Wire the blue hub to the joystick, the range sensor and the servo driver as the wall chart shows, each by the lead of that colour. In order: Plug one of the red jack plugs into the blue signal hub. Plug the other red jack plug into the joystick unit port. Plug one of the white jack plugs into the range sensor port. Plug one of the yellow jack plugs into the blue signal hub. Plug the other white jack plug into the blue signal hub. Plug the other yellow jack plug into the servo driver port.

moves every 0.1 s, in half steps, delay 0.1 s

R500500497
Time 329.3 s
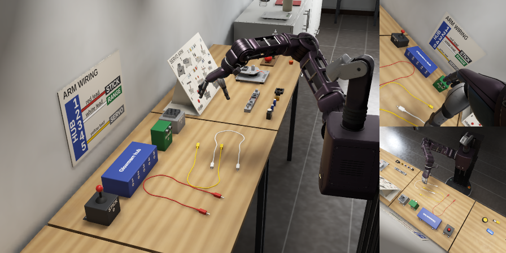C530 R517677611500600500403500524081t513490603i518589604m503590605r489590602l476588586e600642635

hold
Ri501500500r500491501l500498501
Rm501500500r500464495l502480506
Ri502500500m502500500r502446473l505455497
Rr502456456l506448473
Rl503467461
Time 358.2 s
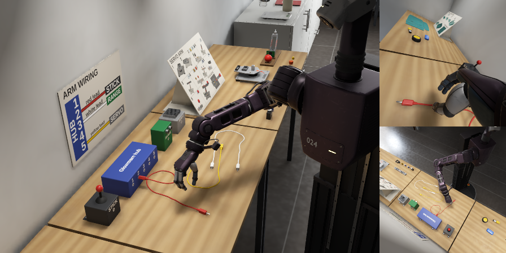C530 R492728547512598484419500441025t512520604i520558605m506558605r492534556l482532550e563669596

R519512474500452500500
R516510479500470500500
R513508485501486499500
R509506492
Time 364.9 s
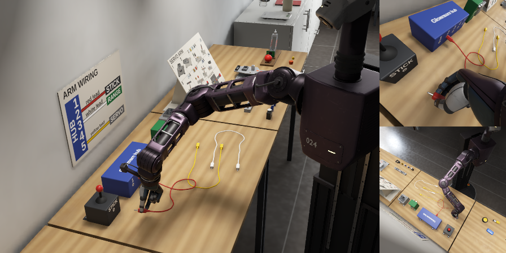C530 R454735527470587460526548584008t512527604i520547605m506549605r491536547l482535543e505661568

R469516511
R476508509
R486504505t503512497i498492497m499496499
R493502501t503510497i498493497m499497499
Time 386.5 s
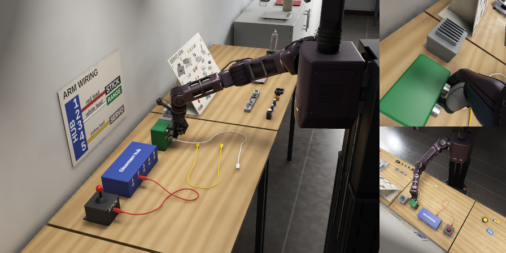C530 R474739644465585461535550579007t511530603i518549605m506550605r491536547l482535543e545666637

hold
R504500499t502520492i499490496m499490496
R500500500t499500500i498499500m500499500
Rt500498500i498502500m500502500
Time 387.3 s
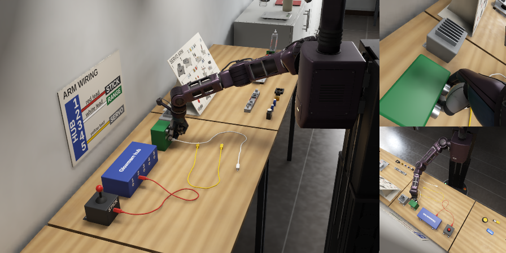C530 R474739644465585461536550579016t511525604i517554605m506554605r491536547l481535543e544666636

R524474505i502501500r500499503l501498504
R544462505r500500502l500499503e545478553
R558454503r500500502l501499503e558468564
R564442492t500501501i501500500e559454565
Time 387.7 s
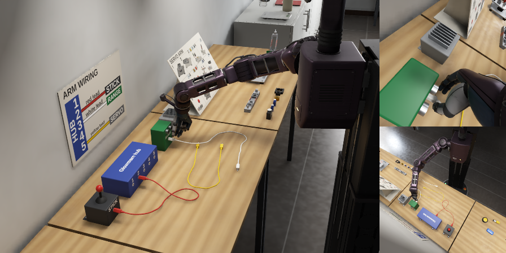C530 R479734645465586462536550579025t513520604i519558605m505558605r491534552l482533548e549664642

R563434482r500500502e550444558
R560430476r500500502l500500501e545438551
R557434476e540440542
R547446480e533446532
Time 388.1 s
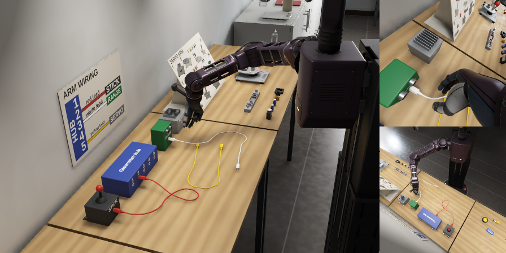C530 R491722642465585462535550579025t513521605i520558605m505558605r491533554l482533550e560654654

R536458485r500500501e522460520
R519476491e514474512
R509490495e503494503
hold
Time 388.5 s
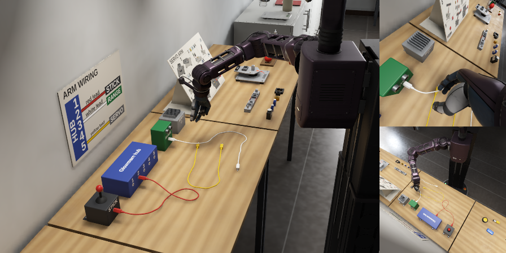C530 R497715640465585462535550579024t513521605i520558605m505558605r491533555l482533550e565646659

hold
hold
R499498499
R494500497500496503500
R485504495500492508500
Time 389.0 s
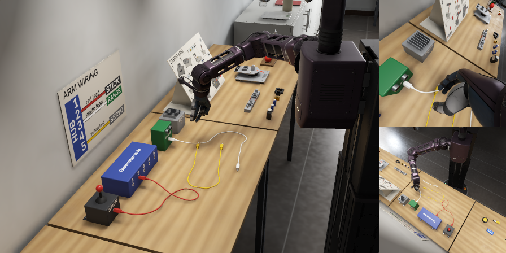C530 R497715640465585461535550579024t513521605i520558605m505558605r491533555l482533550e565646659

R473508492501486513500e494500497
R463510491502478520500e492498497
R454508486502470526500e492498497
R447510482504462530500e490502496
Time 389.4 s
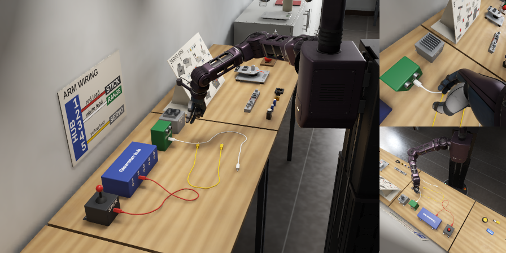C530 R491717638462582458521553582024t513521605i520558605m505558605r491533555l482533550e563646658

R438506476506452536500e489502494
R436502467512440541500e485500493
R433496456519424549500e485498493
R435488438531404553500e479500490
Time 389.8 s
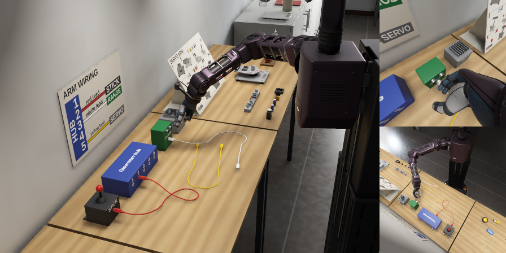C530 R479718633459575448479548585024t513521605i520558605m505558605r491533555l482533550e561647657

R443480414545382559500e472502485
R463478392558364561500e471498484
R492486375566350564500e469494482
R527500372571342563500
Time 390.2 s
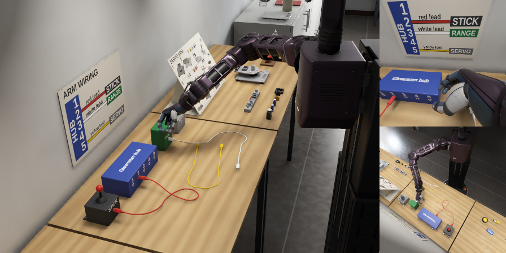C530 R469714616476579444411504544024t513521605i520558605m505558605r491533555l482533550e555646654

R564520378571334560500
R594536399568330557500
R618550432564328550500e469490479
R631558472558330541500
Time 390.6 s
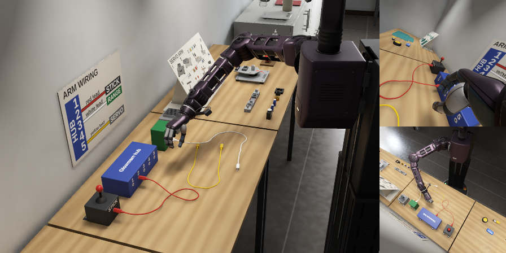C530 R480718597490593465420471448024t513521605i520558605m505558605r491533555l482533550e549645650

R636562512552334528500
R628554547545342518500
R614544576539352507500
R595530594535364497500
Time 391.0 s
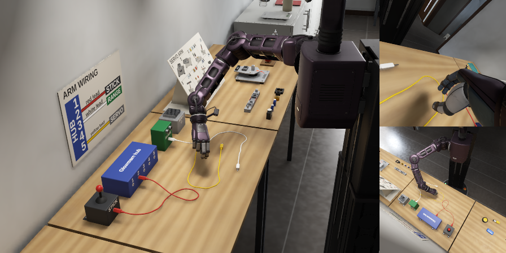C530 R508731600491599493531495405024t513521605i520558605m505558605r491533555l482533550e543642646

R575516605533380488500e481490483
R555502605532398484500
R540492597527414482500
R528484581523432481500
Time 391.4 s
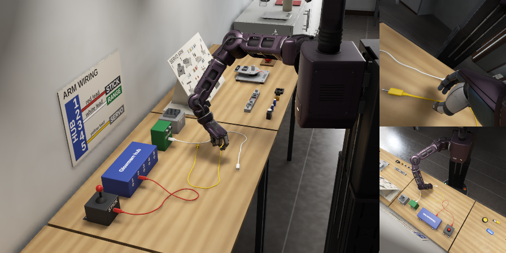C530 R521734621498600509588507454024t513521605i520558605m505558605r491533555l482533550e540640643

R517484561517450483500
R508488540513468488500e493500493
R504494521507482493500
hold
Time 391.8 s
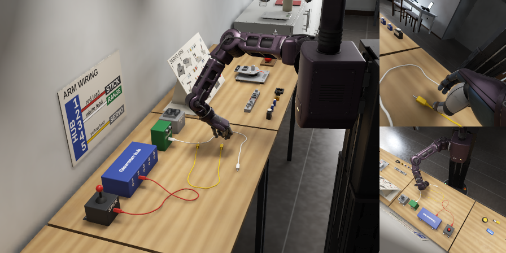C530 R524731632503598519599500483024t513521605i520558605m505558605r491533555l482533550e537638641

R503498500
hold
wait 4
R501522513
R504546527503500500500
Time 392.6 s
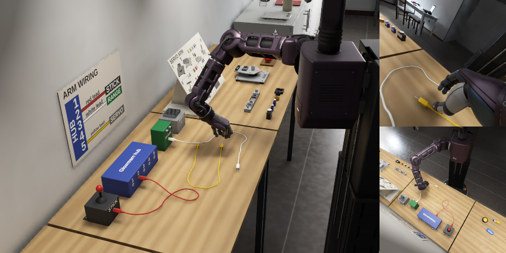C530 R524731633503598520599500485024t513521605i520558605m505558605r491533555l482533550e537638641

R505566528
R502566517
R501552507
R500532500
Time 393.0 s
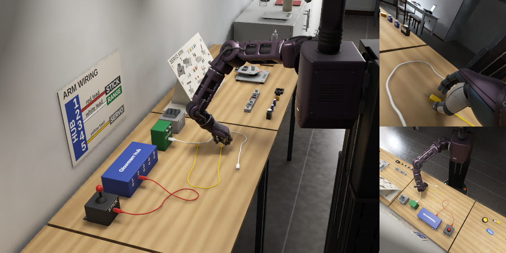C530 R525744638504598521599500485024t513521605i520558605m505558605r491533555l482533550e537647638

R500516497
R503508497
R501504499
hold
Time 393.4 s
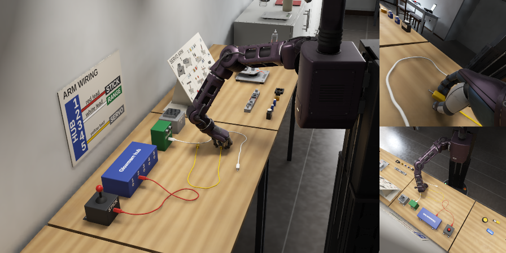C530 R525747638503598521599500485024t513521605i520558605m505558605r491533555l482533550e537651637

Rt500506499i500495500m500495500
hold
Rt500505500i500495500
Rt500503500i500495500m500495500
Rt500503500i500495500m500496500
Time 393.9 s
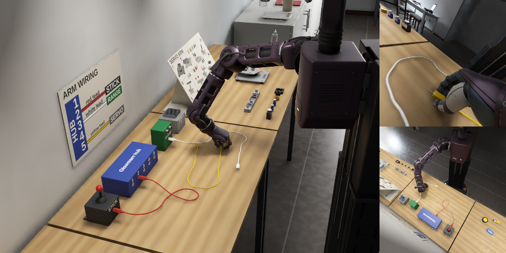C530 R525747638503598521599500485015t513526604i520553605m505554605r491533555l482533550e537651636

Rt500504500i500495500m500496500
Rt500499500i500499500m500496500
Rt500503499i499498499m500499500
Rt501509497i499495498m500497499r500501499l500500499
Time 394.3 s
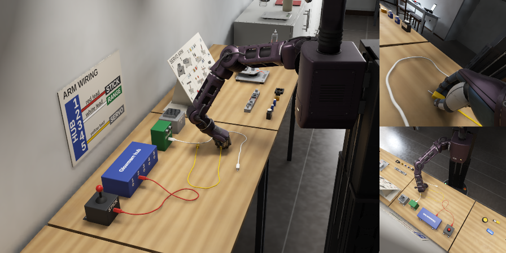C530 R525747638503598521599500485011t513527605i520550606m505551605r491533555l482533550e537651636

Rt501515495i499493498m500496498r500500497l501500498
R501498499t501516495i499493498m499494498
R501488499i499492497m499494497r500500498l501501498
R501474499i498492497r500500498l501500498
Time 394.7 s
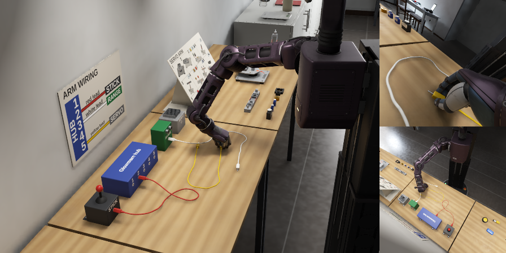C530 R525747638503598521599500485008t513529604i520549606m506550605r492534553l482533548e537651637

R501454499t502514495m500493497r500500498
R503442497t502510497i499495498m500496498r500500498l500500498
R500456497r500500498l500500498
R501480499t502511496i499494498m500495498r500500498
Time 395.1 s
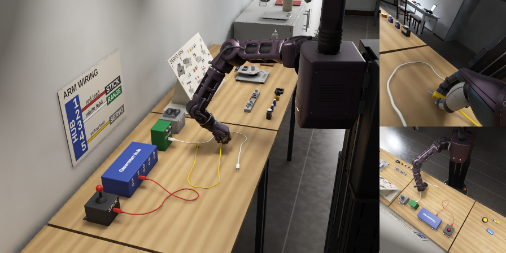C530 R525740638503598521599500485008t512529604i520549605m505550605r492534551l483533546e538645640

Rt501510497m500496498r500501498l500500498
Rr500501498
Rl500501499
R490486490500496500500r500501499
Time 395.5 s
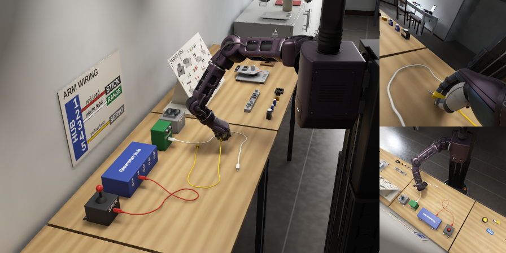C530 R525737638503598521599500485009t513528604i520549605m506550605r492534549l482533544e538643641

R475466477500486500500
R452448455500470500500
R431440430500452500500
R419448415500438506500
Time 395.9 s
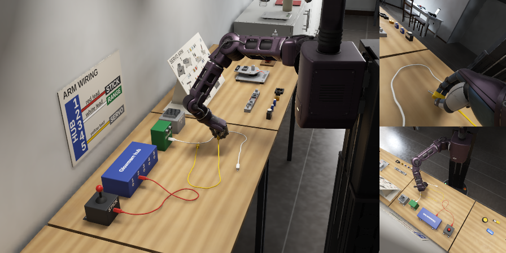C530 R520732634501598521600500494009t513528604i520549605m506550605r492535548l482534543e535640638

R416466409497432514500e453468434
R423486416491430522500e463470441
R428500425485430528500e478480463
R435514438479430531500t502512496m499495498r500501499l500501499
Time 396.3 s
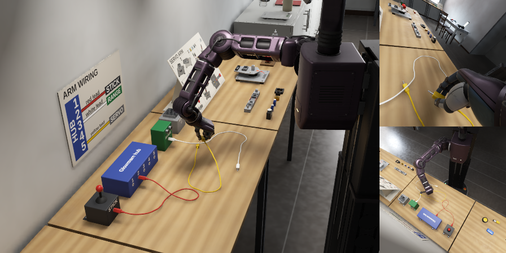C530 R504725618485598516593508537009t512528604i520549605m506550605r492535548l482534543e526634626

R438528449475432532500t502513496i499493498m499494498
R436532462470432529500t502514495i499492497
R434542474464434526500e536564552
R434544489468444519500e537574548
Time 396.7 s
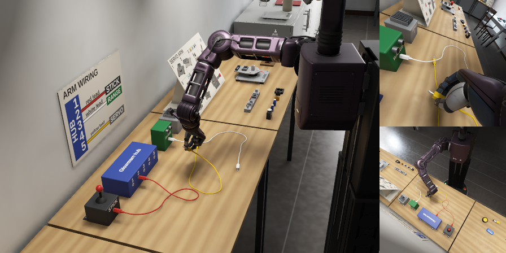C530 R490729606464593488563533571008t513529604i520549605m505550605r492536547l482535543e525634624

R439542508477462514500t502514495
R449532510488478508500
R463520508494490506500
R476510506
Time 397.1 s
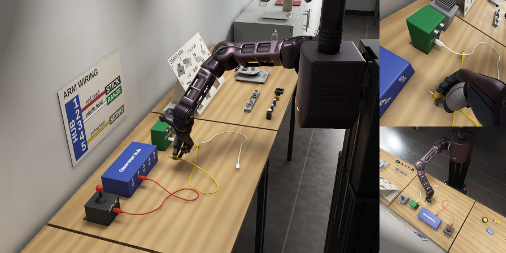C530 R478737605464585463537550579008t513529604i520549605m505550605r492536547l482535543e529646628

R487504507t502512496i498493498
Rt501510497i499495498m500495498
Ri499494498
hold
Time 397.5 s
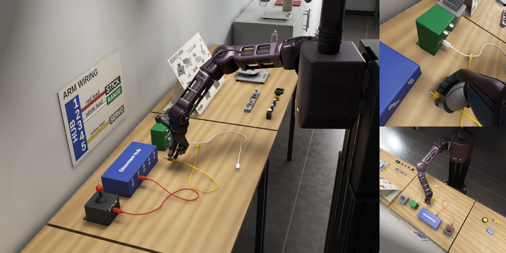C530 R474738606463585461535551578008t513529604i520549605m505550605r492536547l482535543e529648627

hold
hold
hold
R479502507500500497500
R459504512
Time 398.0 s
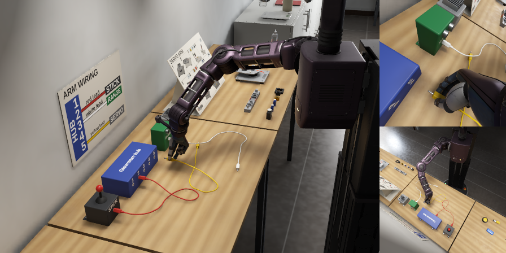C530 R474738606463584461535551578009t513528604i520549605m505550605r492536547l482535543e529648627

R454504513
R467500509t502511497
R479498507500502500500t502513496i498493498m500494497
R486498505t502510497i499494498m500495498
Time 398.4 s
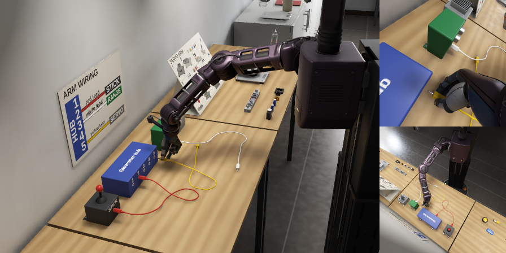C530 R466739608465585461536551578009t513528604i520549605m505550605r492536547l482535543e527652621

R491498503
R493498501i499494498
hold
hold
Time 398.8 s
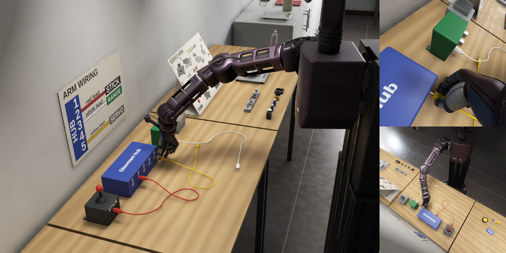C530 R464739609465585461536551578009t513528604i520549605m505550605r492536547l482535543e527653619

Rt502512496
Rt503513496i499493498m499494497
Rt503515495m499493497
Rt504524490i497487495m499488494r499500501l500500501
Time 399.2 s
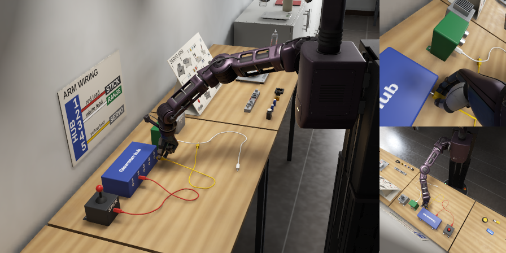C530 R464739609464585461536551578008t512528604i520549605m505550605r492536547l482535543e526653619

R499496499t506536480i496481491m499483490
R496496498t507538477i496480490m499482489
R493496498t507535480i497481491m499483490r500500499
R489498500t507537477i497479489m497481489l500500499
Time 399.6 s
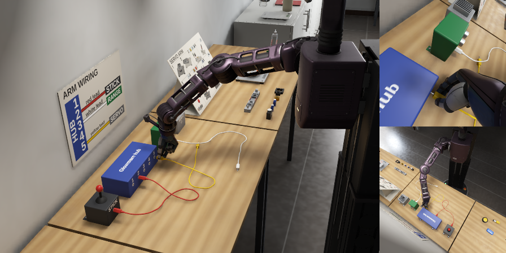C530 R464739609464585461536551578007t512530604i519549605m507549604r491536548l481535543e526653619

R487498501
R486498500
R486496500
R482496501
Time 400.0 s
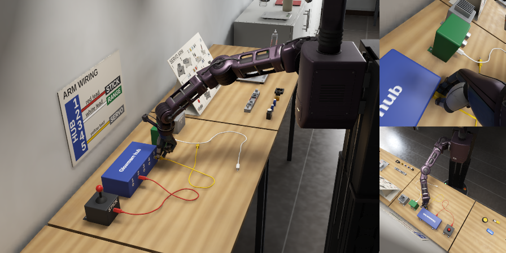C530 R462739610465585461537551578006t512530604i520548605m505550604r491536547l481535543e526654617

R479496501
R477496502
R477496502
R480494502
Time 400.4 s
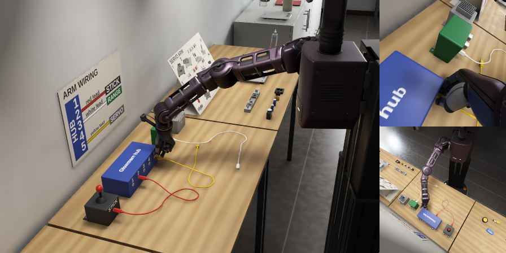C530 R461739610465585461537550578006t511530604i519549605m505550605r491536547l481535542e525656614

hold
R486496500
R496498498
R504498496
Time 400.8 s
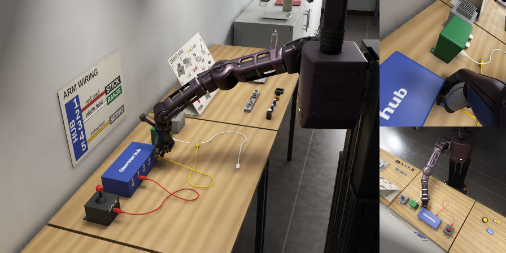C530 R461739610465585461537550578006t509531603i519549605m505550605r491536547l481535542e525657613

R509500495
R510500496
Rt507537477i496479490m499481490
Rt504532483i497482492m499485492r500501500
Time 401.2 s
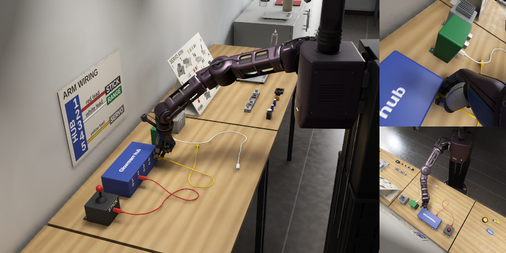C530 R461739610464585461537551578006t512530604i520549605m505550605r491536547l481535542e526654617

Rt504531483i497483492
Rt505534480i498480490m498483490
Rt503528486i499483493m496485493
R499498499t500511497i496494498m498495498
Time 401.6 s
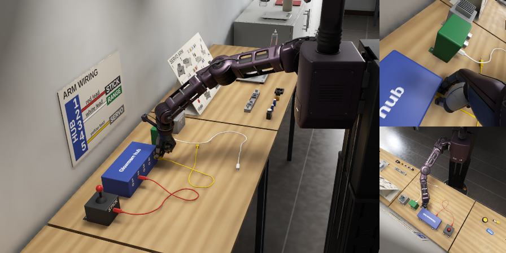C530 R462739610464585461536551578006t513530604i522548605m509550605r491536547l481535542e526654617

R499500499t499499500i498501500m500501500
Rt500497500i498503500m501503500
Rt500496500i498505500m501505500
Rt501492500i499508500m500507500r500500501l501499503
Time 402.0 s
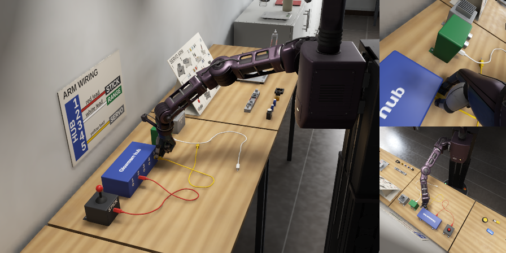C530 R461739610464585461536551578011t511527604i518551606m508552605r491536547l481535542e526655616

R501496499i501506500m500505500r500497503
R510486502t501496500m499503500r500498506l501498505
R522474506r500499503l500499503
R542462507i501501500m499500500r500500502
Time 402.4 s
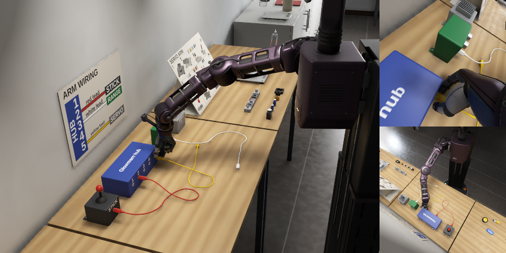C530 R462738610464585461536551578025t512520604i518557606m507558605r492534550l482534546e526654617

R558454503i502501500m499500500r500500502l500500501
R565444493i502500500l501500501
R564436483l501500501
R560430476r500500502l500500501e523436544
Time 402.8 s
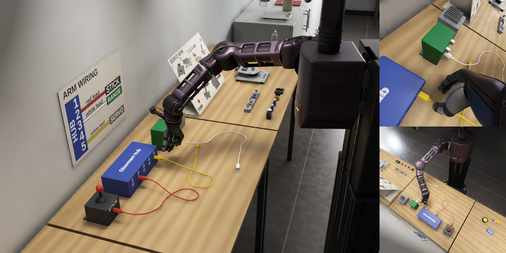C530 R471730611464585461536551578025t512520604i520558606m506558605r492534553l482533548e530643630

R557434476l500500502
R549444479
R537458484
R519476491
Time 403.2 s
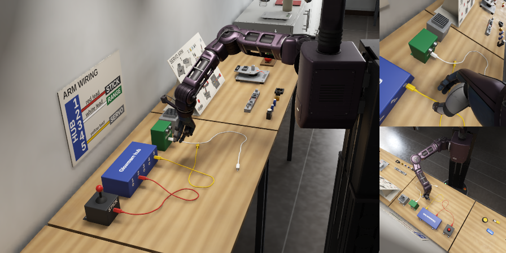C530 R481719608464585461536551578025t512520604i520558606m506558605r492534555l482533550e535632638

hold
R502498496
hold
hold
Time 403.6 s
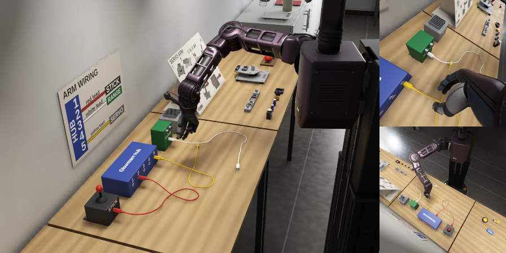C530 R484715606464585461536551578025t512520604i520558606m506558605r492534555l482533550e536631639

B501503502
B503512507
B505525515
B508538523
